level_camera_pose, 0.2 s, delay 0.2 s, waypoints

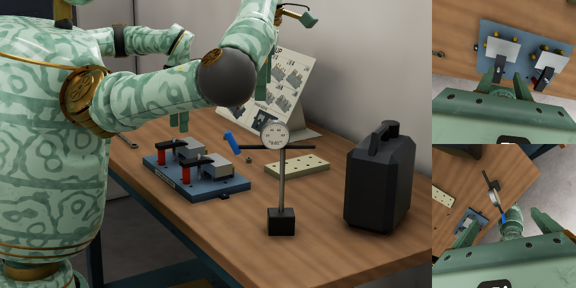R 88 383 1332, -1 100 0, -14 0 -99, 110. L -96 592 1708, 0 100 -1, 50 -1 -86, 42. Base. Camera 716, 0 35 94, 100 1 0
R522596583499600500486500401110 L476648677500600499550499414042 B500500500

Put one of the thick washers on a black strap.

L464648701500600500549500413042 B500499501
